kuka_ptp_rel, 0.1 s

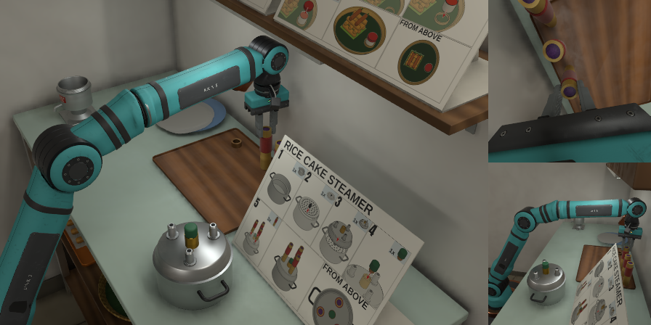R joints 7 26 59 0 94 -79, 908 -100 137, 0 0 -100, -95 30 0, 29. Camera -17 -1007 968, 55 59 -59, 73 -68 -1

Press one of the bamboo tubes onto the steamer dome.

PTP_REL {A1 0.39, A2 -1.50, A3 0.82, A4 0.00, A5 0.67, A6 -0.40}
GRIP(18.9)
